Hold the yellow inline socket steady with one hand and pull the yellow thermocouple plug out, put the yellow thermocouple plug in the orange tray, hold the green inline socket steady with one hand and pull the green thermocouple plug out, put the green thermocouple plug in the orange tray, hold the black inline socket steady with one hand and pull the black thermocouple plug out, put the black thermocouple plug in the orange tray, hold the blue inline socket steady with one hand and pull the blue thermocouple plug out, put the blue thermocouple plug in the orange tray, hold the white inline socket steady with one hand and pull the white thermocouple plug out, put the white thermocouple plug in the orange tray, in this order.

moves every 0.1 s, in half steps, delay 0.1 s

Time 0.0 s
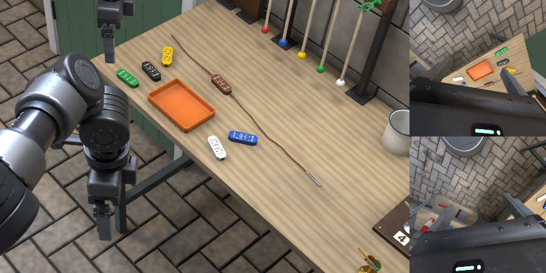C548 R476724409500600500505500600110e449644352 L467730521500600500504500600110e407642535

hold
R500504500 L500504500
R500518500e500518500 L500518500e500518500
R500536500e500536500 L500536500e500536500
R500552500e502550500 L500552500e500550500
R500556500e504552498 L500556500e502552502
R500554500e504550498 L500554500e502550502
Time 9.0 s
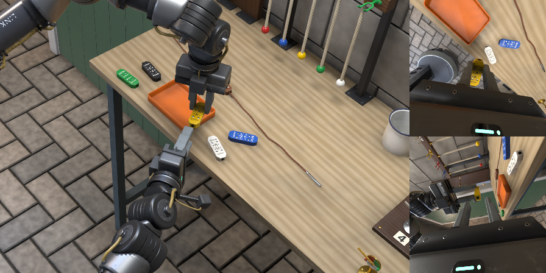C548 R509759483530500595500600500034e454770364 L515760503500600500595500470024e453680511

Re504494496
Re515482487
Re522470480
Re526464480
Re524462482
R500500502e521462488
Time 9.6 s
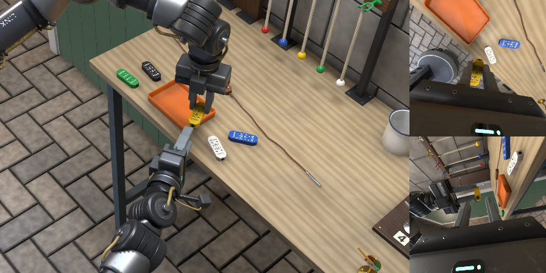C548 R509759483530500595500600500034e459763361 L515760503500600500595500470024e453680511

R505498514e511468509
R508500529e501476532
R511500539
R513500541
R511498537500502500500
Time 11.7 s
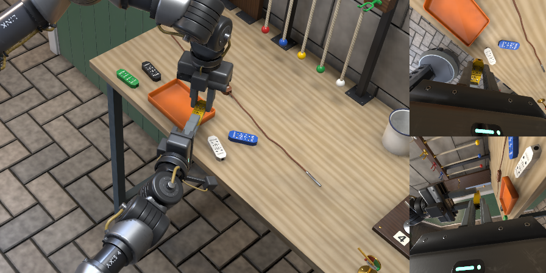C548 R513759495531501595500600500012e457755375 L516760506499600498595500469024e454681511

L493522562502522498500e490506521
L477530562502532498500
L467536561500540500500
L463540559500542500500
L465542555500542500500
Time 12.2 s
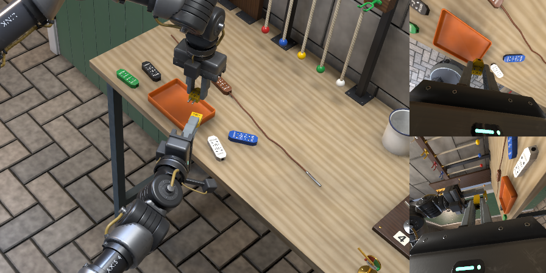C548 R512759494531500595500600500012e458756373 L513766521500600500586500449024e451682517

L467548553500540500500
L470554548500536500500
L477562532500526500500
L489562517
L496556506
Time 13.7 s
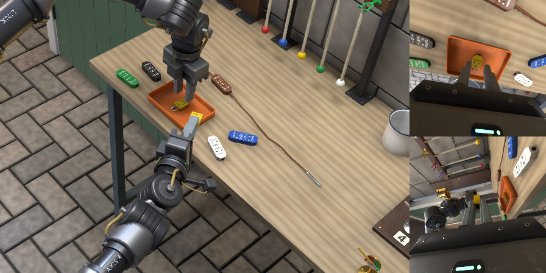C548 R512759494531500595500600500012e458756373 L506777531501600500570500428029e446687526

L524446434500464500513e519480467
L526460424500460500500e523488466
L526462424500458500500e527488460
L526464426500460502500e528488454
L526466430500462502500
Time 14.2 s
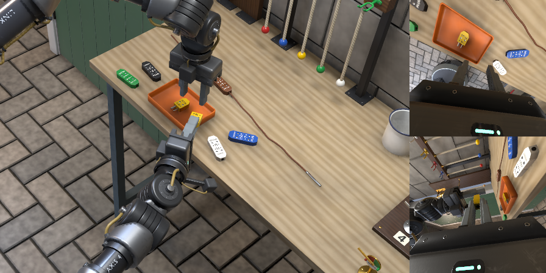C548 R512759494531500595500600500012e458756373 L513764514500600500589500455042e451681516

L521474444500472500500
L515480461500480500500
L506488480500488500500e507504491
L503494490
hold
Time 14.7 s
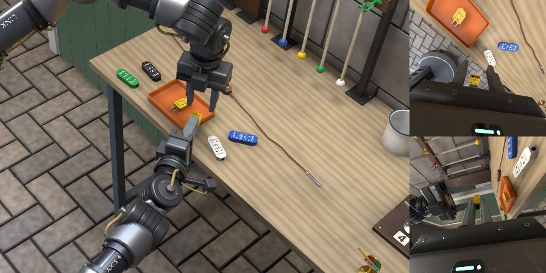C548 R512759494531500595500600500012e458756373 L516760505500600500595500470042e454680510

hold
hold
L494500481
L487500463
L486500455
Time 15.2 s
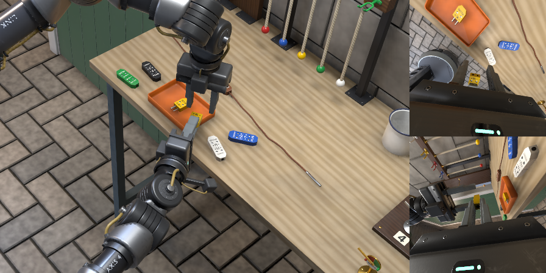C548 R512759494531500595500600500012e458756373 L515760503500600500595500470042e454680511

L487500459
L492500475
hold
L498500498498500500500
L498500500498500500460
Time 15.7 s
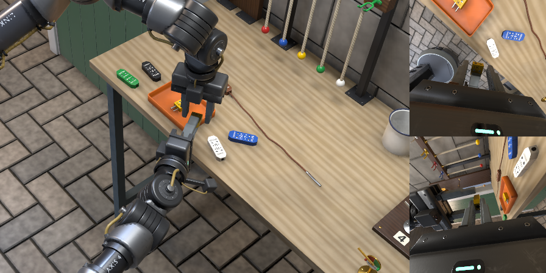C548 R512759494531500595500600500012e458756373 L513760497500600501595500470042e453679511

L500498500500500500460
L500498500500500500460
L500500500500500500468
L500500500
hold
R500498500500500500515
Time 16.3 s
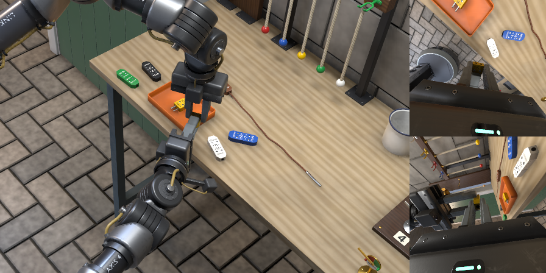C548 R512759494531500595500600500012e458756373 L513760497500600500595500470024e453679511

R500498500500500500511
hold
hold
R498500496 L500500504
R495500484 L504500522
R491500469 L506502549500498500500
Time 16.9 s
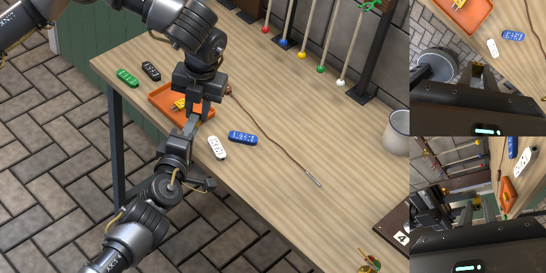C548 R512759493531500595500600500023e458756372 L513760497500600500595500470024e453679511

R489500459 L498510578500496500500
R488500457500500500511 L484518595500492500500
R487500463 L473522606500490500500
R488500471 L469522608500488500500
R494500481 L469524608502488500500
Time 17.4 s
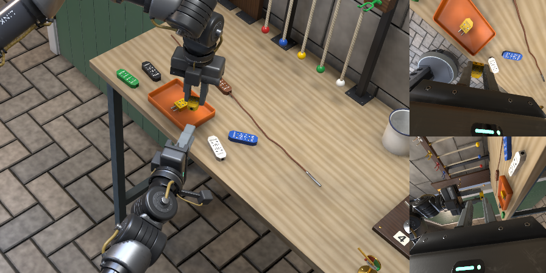C548 R510759485531500595500600500023e460760362 L512763514500600499596500474024e450682518

L469524606502488500500
L469524606502488500500
L469524606500488500500
L469524608500488500500
L469524608500490500500
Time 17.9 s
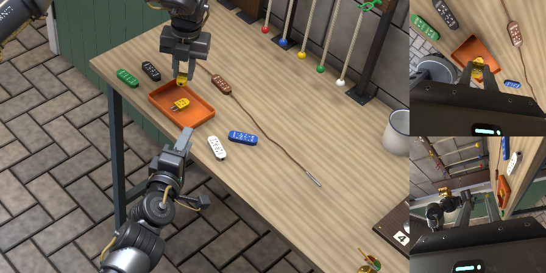C548 R509759483531500595500600500034e461760359 L504769542500600499599500484024e443688529

L469524606502490498500
L469526604502488498500
L470528600502488500500
L472534592500490500500
L480546569500494500500
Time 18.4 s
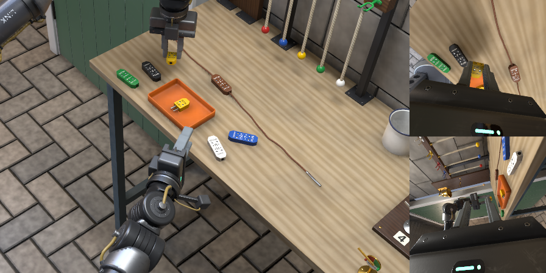C548 R509759483531500595500600500034e461760359 L496776567500600500600500493024e443696534

L489554541500496500500
L497552518
L500542504502498498514
L500524498502500498505
hold
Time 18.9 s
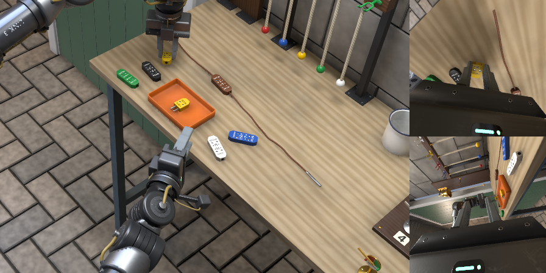C548 R509759483531500595500600500034e461760359 L495786575500600500600500496024e444703535

L500500500500500500500
hold
L500500500
hold
hold
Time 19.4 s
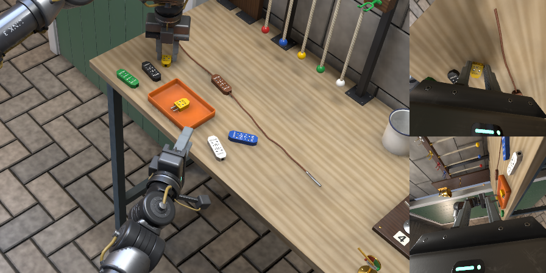C548 R509759483531500595500600500034e461760359 L494788575500600500600500496029e444704536

hold
hold
L500498498
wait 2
L500470498
L498444498500498500500
L489428491500490500500
L473436484500480500513
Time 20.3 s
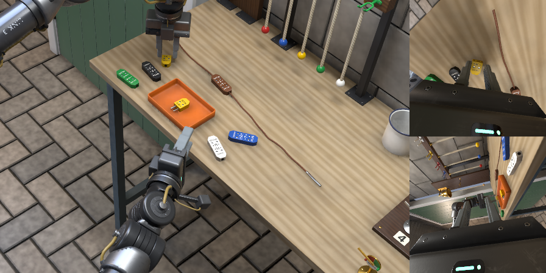C548 R509760483531500595500600500034e461760359 L495783575500600500600500496029e443701535

L462460475500468500500e444452525
L454484470500462500500e433462535
L450500468500458502500e431476536
L450502468500456500500e433484537
L451502466498456500500e435488533
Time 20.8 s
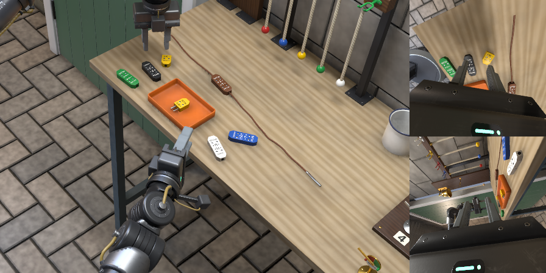C548 R509759483531500595500600500034e461760359 L485775569500600500597500525042e428690543

L451502466498456500500e440490527
L450502468500458502500e444490521
L450502468500456502500e446486518
L452502468500458500500e448492518
L454502468498460500500e451496516
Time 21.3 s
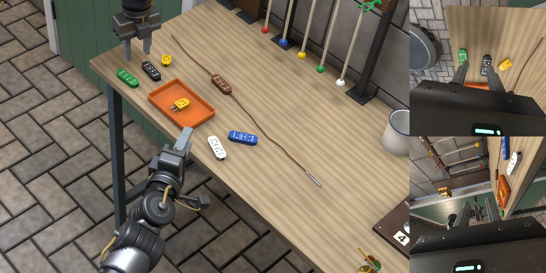C548 R509759483531500595500600500034e461760359 L475775562500600500584500554042e416688548

L464502475498468500500e461500513
L475500482500478502500e475496506
L487500491500488502500e490498503
L492500495e496498500
hold
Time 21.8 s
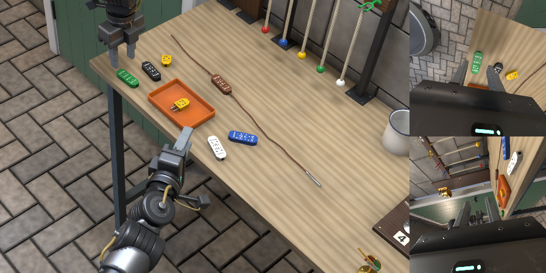C548 R509759483531500595500600500034e461760359 L467776556500600500569500572042e408688550

L498500500500500500500
hold
hold
L502518500
L502538502
L500550502
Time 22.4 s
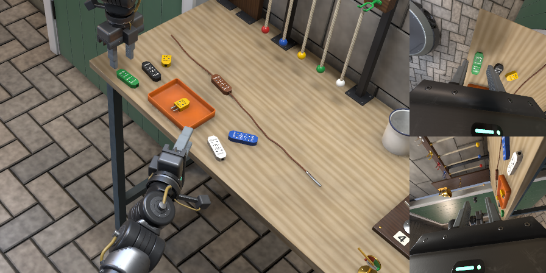C548 R509759483531500595500600500034e461760359 L467777556500600500568500573042e409689551

L500548502
L500538500
L500528500
L500516498
hold
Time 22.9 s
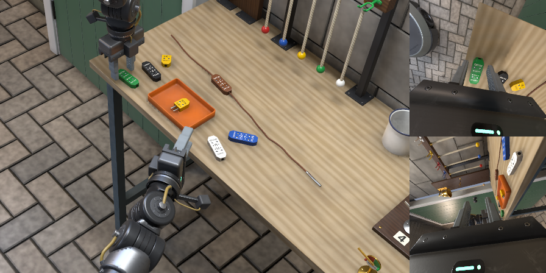C548 R509759483531500595500600500034e461760359 L467787557500600500568500573042e410694552

hold
L498500500500498500460
L498500500500498500460
L498500500500500500460
L500500500500500500463
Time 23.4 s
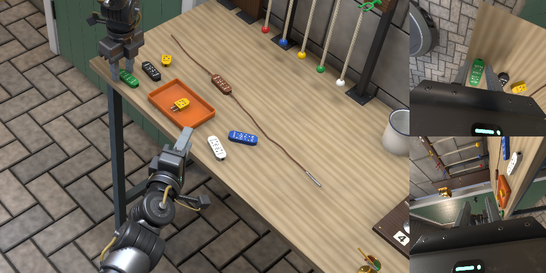C548 R509759483531500595500600500034e461760359 L467788557500600500568500573029e410694552

hold
hold
L500494500
L502472498500502500500
L505446492500504500500
L520434476500514500500
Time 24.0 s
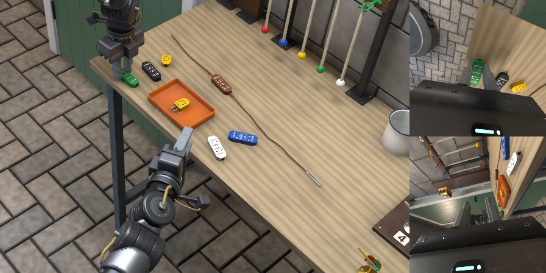C548 R509759483531500595500600500034e461760359 L467786557500600500568500573024e410693552

L536438457500524500500
L553452442500534500500
L562466435500540500500
R500500500 L564476431500542500500
L564478429500542500500
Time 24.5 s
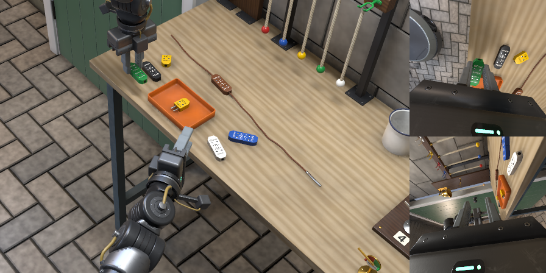C548 R509759483531500595500600500034e461760359 L477773545500600500584500555024e420681542

L562476429498542500500
L562476429498542500500
L562476429498542498500
L564476429500542498500
L562476431500542500500
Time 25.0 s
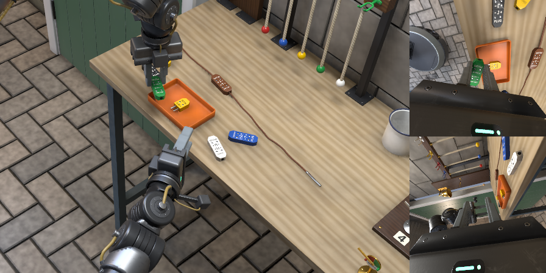C548 R509759483531500595500600500034e461760359 L492768529500600500597500523024e434675529

L562478431500542500500e555490442
L562478431500542500500e552500448
L562478431500540498500e552506448
L562478435500540500500e551508446
L557478439500538500500e550518452
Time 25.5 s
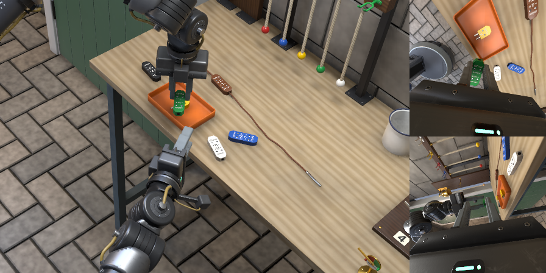C548 R509759483531500595500600500034e461760359 L507763512500600500599500489024e447674515

L546482450500530500500e543528467
L531488464500520500500e534534483
L516494481500512500500e518526496
L507498493
hold
